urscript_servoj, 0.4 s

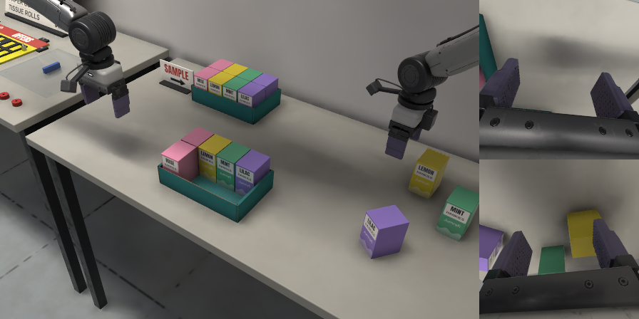R joints 41 65 -104 108 39 -46 -20, 264 -368 132, 2 0 -100, 100 -4 2, 80. L joints -37 55 -63 128 -15 -67 81, -53 238 162, 0 0 -100, -2 100 0, 94. Torso joints 632. Base. Camera -612 -553 715, 64 46 -62, 59 -81 1
servoj([0.7164, 1.1390, -1.8213, 1.8841, 0.6792, -0.8015, -0.3550]) # right
rq_move(38) # right
servoj([-0.6440, 0.9515, -1.1038, 2.2287, -0.2672, -1.1728, 1.4198]) # left
rq_move(1) # left
set_torso([0.632])
set_base([0.000, 0.000, 0.0000])

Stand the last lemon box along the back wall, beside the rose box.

servoj([0.8020, 1.1648, -1.8304, 1.7016, 0.9553, -0.7069, -0.6467]) # right
servoj([-0.6452, 0.9529, -1.1038, 2.2288, -0.2675, -1.1729, 1.4207]) # left
set_base([0.000, 0.000, 0.0002])
